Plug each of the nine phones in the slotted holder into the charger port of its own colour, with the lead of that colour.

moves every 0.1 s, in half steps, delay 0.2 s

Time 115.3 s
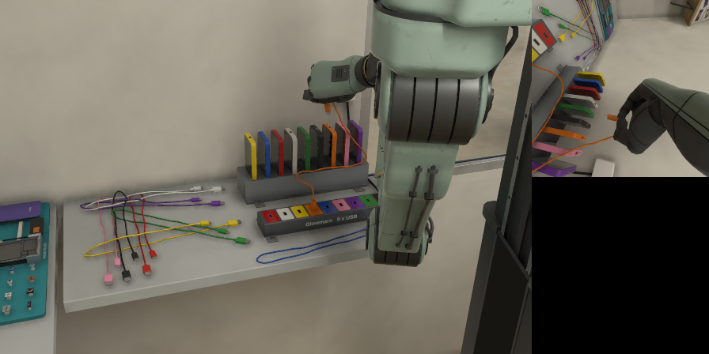C528 R533626579497557582400491503000t521549628i526560630m508555575r486552567e556650470

R504540568521504503500
R500548551517502502500t507528480
R498544530513502501500
R497536513
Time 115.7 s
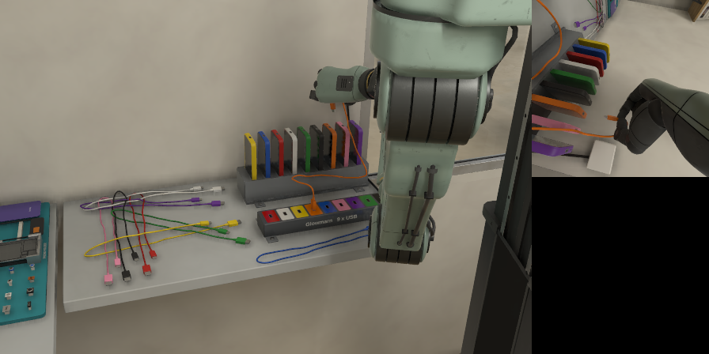C528 R537633596499542591401489504000t521549628i526560630m508555575r486552567e557649471

R496524504503500500500t507527481i506475480
R496514502t506524484i505478483m500500499r500501499
Rt505520488i504482487m500501497r500501498
Rt504516491i503485490
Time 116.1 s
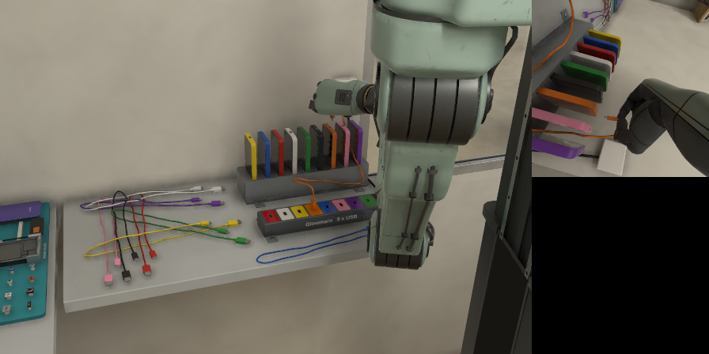C528 R537639599500537593401489504000t521549628i526560630m508555575r486552567e556650469

Rt504514493i503487492m500500499
Rt504514492m500499502r500500501
hold
hold
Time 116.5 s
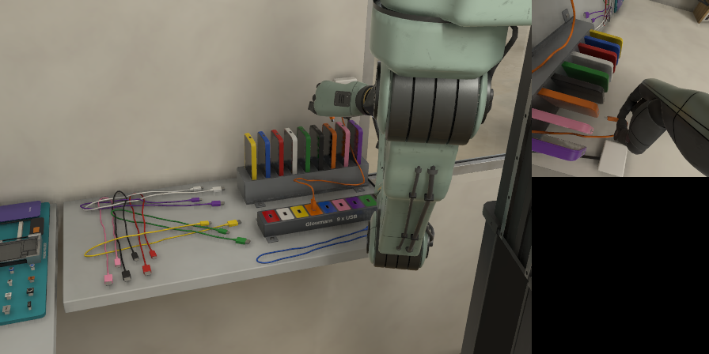C528 R537640599500537593401489504000t520548628i526560630m508555573r486552565e556650469

R500500497507506507500
R501500493515512513500m500500501
R499502489522516517500t504516491i503486490r500499501
R499500489525520520500
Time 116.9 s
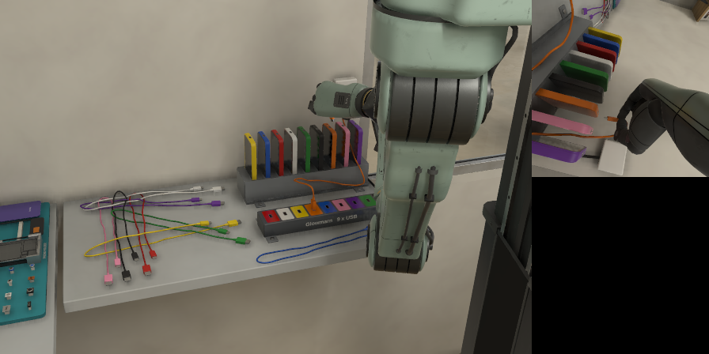C528 R537640599501534594401485507000t520548628i526560630m508554575r486552566e556651467

R501500490524518518500t505519489i504483488
R501500493519514514500t505522486i504481485
R501502496512510508500t506524484i505478483
Rt507527481i506476480
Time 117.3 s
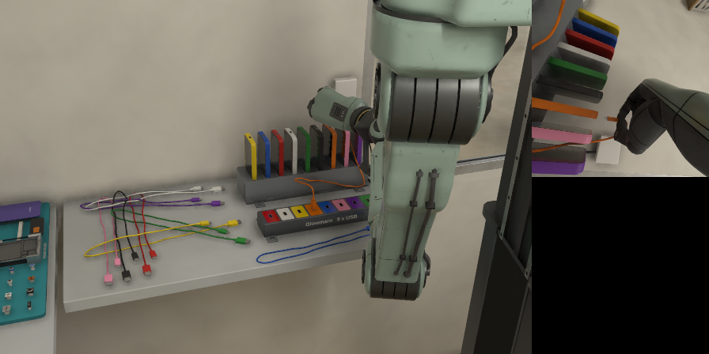C528 R537639597510519598406470515000t520549628i526560630m508554575r486551567e553657457

Rt506524485i505479484m500500499r500501499
Rt505520488i504482487m500501498r500501498
Rt504516491i503486490
Rt504514492i503487491
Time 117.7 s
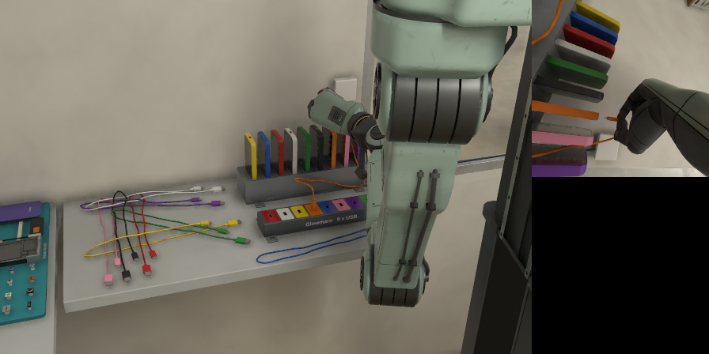C528 R538639597513515598407467517000t520549628i526560630m508554575r486552567e552658454

Rm500499501r500500501
R500508500500500503500
R501518501502500504500
R501518501m500500501
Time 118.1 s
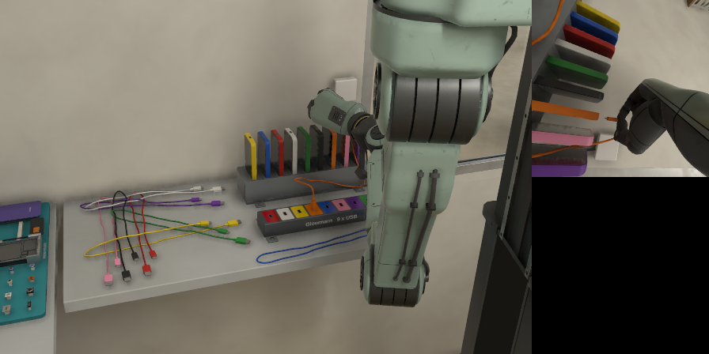C528 R538639597513515598407467517000t520548628i526560630m508555574r486552566e552658454

R500512500
R499508499
R499508499
R500510500
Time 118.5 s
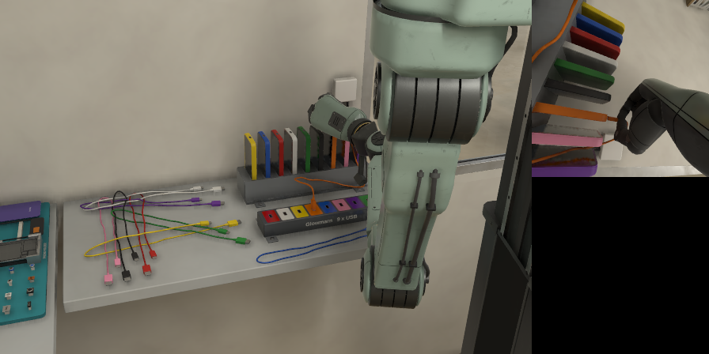C528 R538643597513515598408465517000t520548628i526560630m508554575r486552567e552658453

R500510500t505518490i504484489r500499501
R500510500t505520488i504482487
Rt506523485i505479484
Rt507525482i506477481
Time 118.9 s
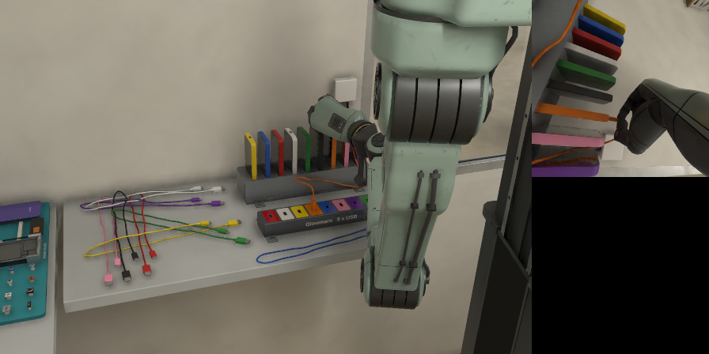C528 R538643597513515598408465517000t520549628i525560630m508554575r486552567e552658453

Rt507528480i506475479
Rt508529479i507474477
hold
hold
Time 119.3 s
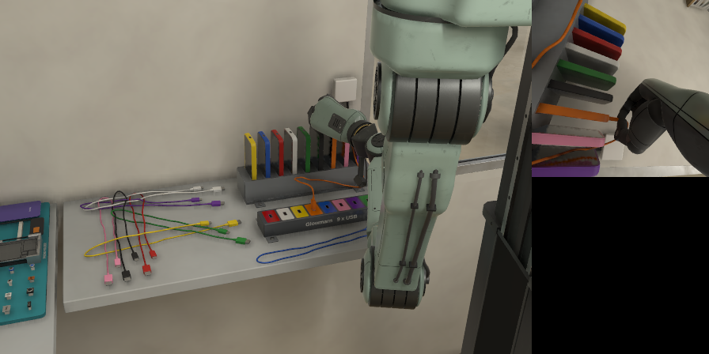C528 R538643597513515598408465517000t520550628i526560630m508554575r486551567e552659453

R500512500
R501518499
R501522499
R500522500
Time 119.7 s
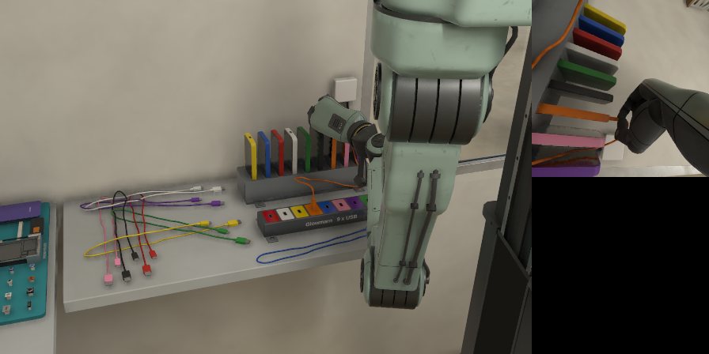C528 R538644597513515598408465517000t520550628i525561630m508554575r486551567e552659453

Rt508527480
hold
Ri507473477
hold
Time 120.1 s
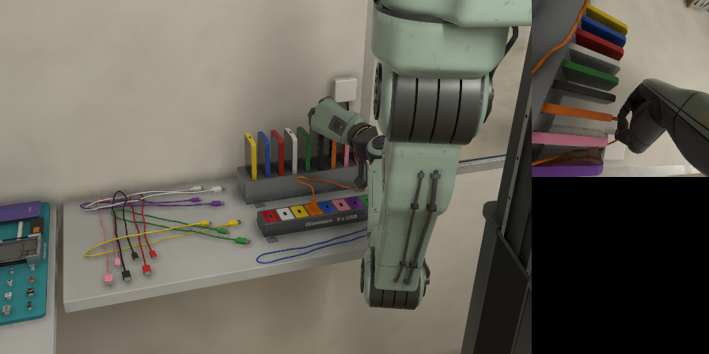C528 R538645597513514598408465517000t520551628i525561630m508554575r486551567e552659453

hold
R500508500t507524482i506476480m500499501r500500501
R500500500t505511492i503490491m500500502r500498505
R500498500500500500500t503494499i499507498m500497509r500497509
